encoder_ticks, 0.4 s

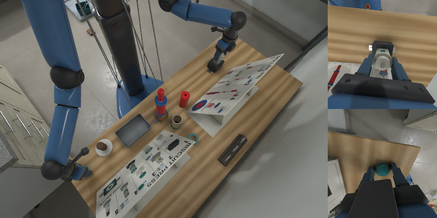R joints 48 20 54 0 -74 17, 385 -552 14, 0 0 -100, -91 -42 0, 52. L joints 28 -8 105 0 -97 -29, 351 357 102, 0 0 -100, 1 100 0, 51. Torso joints 845. Base. Camera 626 -281 842, -28 24 -93, 63 78 2
2592,2274,2666,2048,1207,2247,52,2363,1955,3242,2051,948,1724,51,845,0,0,2048

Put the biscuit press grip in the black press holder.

2591,2275,2663,2047,1208,2248,12,2363,1956,3240,2051,949,1724,64,845,0,0,2048
